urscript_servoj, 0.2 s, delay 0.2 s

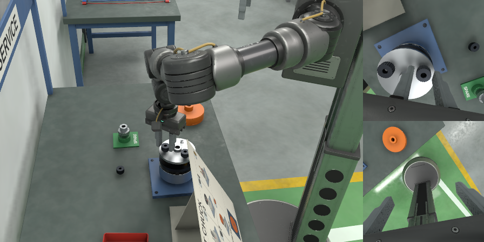R joints 116 14 -70 142 -84 35 -135, 300 -101 411, 0 0 -100, 0 -100 0, 110. L joints 93 54 -114 117 -70 -8 49, 425 365 143, 0 0 -100, 98 -20 0, 33. Torso joints 887. Base. Camera 130 1256 957, 21 -76 -61, -96 -29 3
servoj([2.0237, 0.2476, -1.2296, 2.4868, -1.4578, 0.6152, -2.3593]) # right
rq_move(0) # right
servoj([1.6192, 0.9503, -1.9879, 2.0477, -1.2220, -0.1406, 0.8606]) # left
rq_move(178) # left
set_torso([0.887])
set_base([0.000, 0.000, 0.0000])

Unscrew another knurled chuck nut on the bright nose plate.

servoj([2.0132, 0.2441, -1.2359, 2.4943, -1.4571, 0.6011, -2.3525]) # right
servoj([1.6265, 0.9447, -2.0212, 2.0427, -1.1925, -0.1478, -0.1484]) # left
set_torso([0.892])
